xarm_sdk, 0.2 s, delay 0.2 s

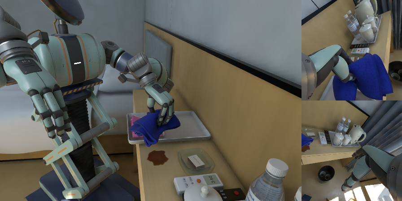R 459 -289 268, 0 0 -100, 100 0 0, 96, tips 15 -12 123, 21 106 124, 4 106 125, -13 107 122. L 544 28 143, 7 0 -100, -100 1 -7, 15, tips 6 -16 123, 21 -45 124, 3 -48 126, -13 -49 122. Camera 856 -445 489, -55 72 -42, 79 61 3
right.set_servo_cartesian([458.9, -289.1, 267.6, -180.0, 0.1, 90.0])
right.set_gripper_position(850)
right.move_thumb(14.9, -12.0, 123.1)
right.move_index(21.1, 105.6, 124.2)
right.move_middle(3.9, 106.3, 125.3)
right.move_ring(-12.5, 106.7, 121.6)
left.set_servo_cartesian([544.4, 27.9, 143.0, -176.0, 0.1, -90.7])
left.set_gripper_position(136)
left.move_thumb(5.9, -16.2, 123.4)
left.move_index(20.9, -44.8, 123.7)
left.move_middle(3.3, -48.2, 126.0)
left.move_ring(-12.8, -48.8, 122.1)

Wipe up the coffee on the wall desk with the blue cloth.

right.set_servo_cartesian([458.8, -288.7, 267.6, -180.0, 0.1, 90.0])
left.set_servo_cartesian([564.4, -10.2, 77.0, -176.0, -0.5, -88.4])
left.set_gripper_position(2)
left.move_thumb(19.3, -66.2, 104.4)
left.move_index(17.5, -22.6, 110.7)
left.move_middle(6.0, -33.7, 116.9)
left.move_ring(-11.3, -41.7, 118.6)
